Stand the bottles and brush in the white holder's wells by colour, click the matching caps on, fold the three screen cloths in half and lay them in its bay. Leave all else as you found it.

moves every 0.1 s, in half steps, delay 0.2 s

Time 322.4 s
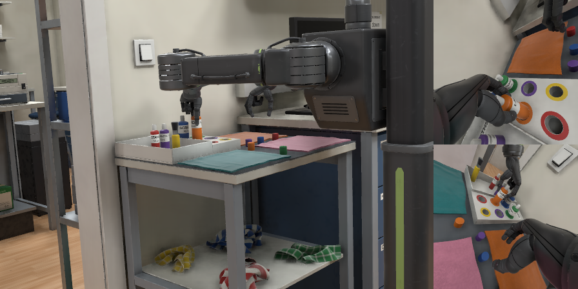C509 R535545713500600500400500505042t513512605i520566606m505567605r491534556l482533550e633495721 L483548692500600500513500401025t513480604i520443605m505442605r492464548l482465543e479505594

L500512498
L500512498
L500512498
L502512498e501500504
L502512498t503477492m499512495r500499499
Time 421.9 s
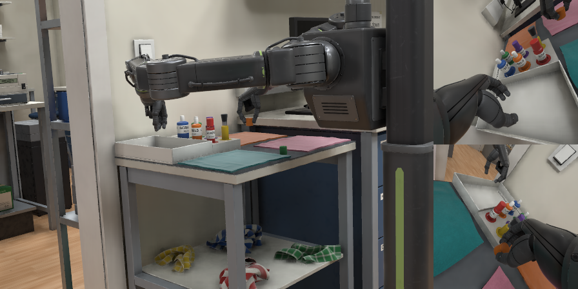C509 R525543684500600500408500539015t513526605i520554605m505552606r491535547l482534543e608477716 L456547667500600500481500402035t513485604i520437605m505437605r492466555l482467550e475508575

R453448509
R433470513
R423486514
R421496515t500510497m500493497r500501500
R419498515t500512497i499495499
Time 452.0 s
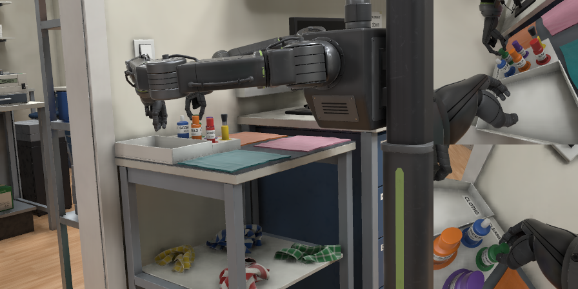C509 R481546714496600504409495542013t512524604i520551605m505550605r491536547l482535543e579490707 L456547667500600500481500402035t513485604i520437605m505437605r492466555l482467550e475508575

R502492500t502515495
Rm500494497
Ri499491497
Rt501515496
R504498499
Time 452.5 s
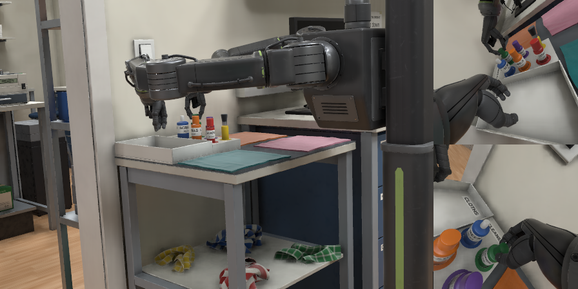C509 R481545714496600504409495542014t514524604i519552605m505549605r491536547l482535543e579490707 L456547667500600500481500402035t513485604i520437605m505437605r492466555l482467550e475508575

hold
hold
hold
Rt500515495i499492497
hold
hold
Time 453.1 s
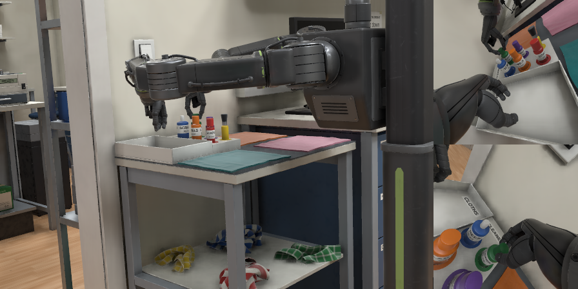C509 R481545714496600504409495542014t514524605i519551605m505549605r491536547l482535543e579490707 L456547667500600500481500402035t513485604i520437605m505437605r492466555l482467550e475508575

hold
R502500498
R502502498
hold
R504502499t500511497i499494498m500496498
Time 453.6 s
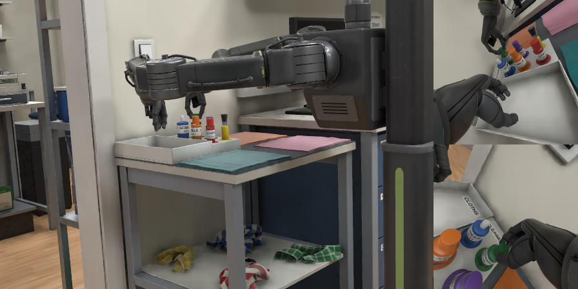C509 R481545714496600504409495542014t513524604i520551605m505549605r491536547l482535543e579490707 L456547667500600500481500402035t513485604i520437605m505437605r492466555l482467550e475508575

Rt500504499i500498499m500498499
Rt500499500i500501500m500501500
Rt500499500i500501500m500501500
Rt500498500i500502500m500502500
Rt500498500i500503500m500502500
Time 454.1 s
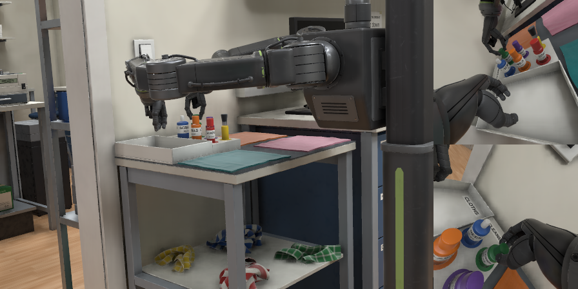C509 R481545714496600504409495542016t513522604i520552605m505550605r491536547l482535543e579490707 L456547667500600500481500402035t513485604i520437605m505437605r492466555l482467550e475508575

Rt500494500i500506500m500508500r500499501l500499501
Rt500492500i500510500m500512500r500499504l500500502
Rt500494500r500499503l500498504
Rr500499506l500499502
Rl501499504
